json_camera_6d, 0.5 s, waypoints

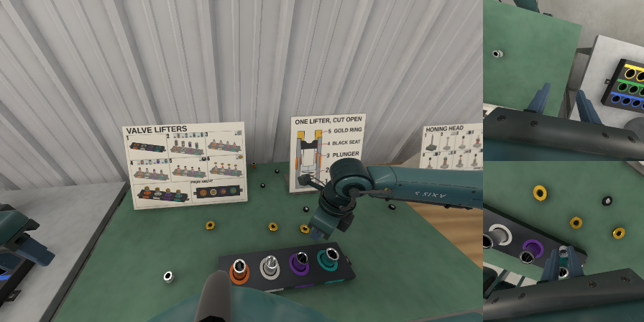R 207 195 439, 0 78 62, 68 -45 57, 17. L -409 190 307, 0 79 61, -99 7 -10, 50. Base. Head -7 38. Camera 511, 0 -79 -62
{"right": {"position": [0.207, 0.195, 0.439], "rotation": [-0.730, -0.428, 0.534, 0.684, -0.453, 0.572], "gripper": 0.017}, "left": {"position": [-0.409, 0.190, 0.307], "rotation": [0.120, 0.607, -0.786, -0.993, 0.073, -0.095], "gripper": 0.050}, "base": [0.000, 0.000, 0.000], "head": [-0.121, 0.663]}

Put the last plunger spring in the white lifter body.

{"right": {"position": [0.110, 0.214, 0.377], "rotation": [-0.726, -0.420, 0.544, 0.688, -0.447, 0.572], "gripper": 0.000}, "left": {"position": [-0.408, 0.189, 0.307], "rotation": [0.122, 0.611, -0.782, -0.993, 0.075, -0.096], "gripper": 0.050}, "base": [-0.001, 0.000, 0.000], "head": [-0.122, 0.663]}
